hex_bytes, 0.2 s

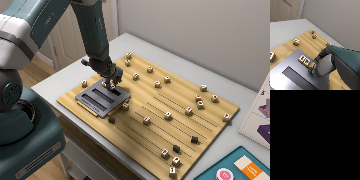R -109 776 870, -19 98 4, 62 9 78, 9, tips 15 30 124, 15 63 126, 7 44 69. Base. Camera 1627, -1 68 74, 100 1 0

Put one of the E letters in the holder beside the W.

8297F98147C48167F5FFF800800800800800800800800800800800800
